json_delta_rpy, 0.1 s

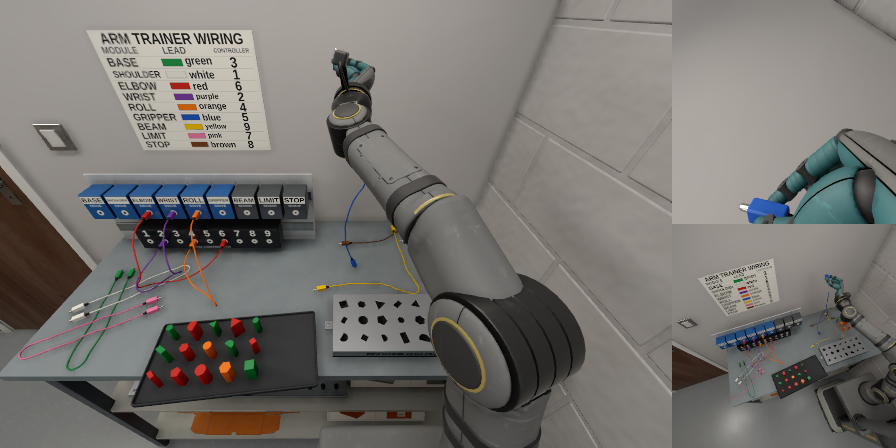R 629 144 583, 80 54 26, 55 -83 0, 3, tips 14 28 104, 13 49 106, 6 38 53. Base. Camera 25 159 667, 77 -1 -63, -1 -100 0

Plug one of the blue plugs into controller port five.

{"arm": {"position": {"x": -1.1, "y": 3.7, "z": -19.3}, "rotation": {"roll": -1.0, "pitch": 1.6, "yaw": -0.8}, "grip": 0.01}}
